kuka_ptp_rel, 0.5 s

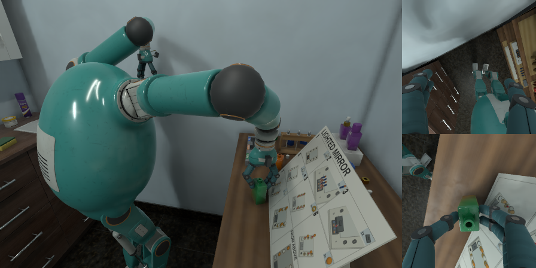R joints 107 121 -124 123 90 -60 57, 262 -491 72, -1 0 -100, 79 -62 -1, 33, tips 0 -25 145, 12 25 146, -12 25 146. L joints 161 -22 129 123 -121 -88 30, 345 228 319, 0 0 -100, 0 -100 0, 126, tips 0 75 145, 12 -74 147, -12 -74 147. Torso joints 467. Base. Camera -292 -752 559, 65 62 -45, 68 -73 -3

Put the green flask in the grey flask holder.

R: PTP_REL {A1 0.36, A2 0.73, A3 1.16, A4 0.50, A5 0.44, A6 -1.51, A7 -0.06}
R: GRIP(14.2)
R: SET_thumb({thumb_x 0.0, thumb_y 8.8, thumb_z -3.2})
R: SET_index({index_x 0.0, index_y -7.4, index_z -2.1})
R: SET_middle({middle_x 0.0, middle_y -7.3, middle_z -2.1})
L: PTP_REL {A1 -0.12, A2 0.87, A3 -0.66, A4 1.02, A5 -0.63, A6 0.69, A7 -1.62}
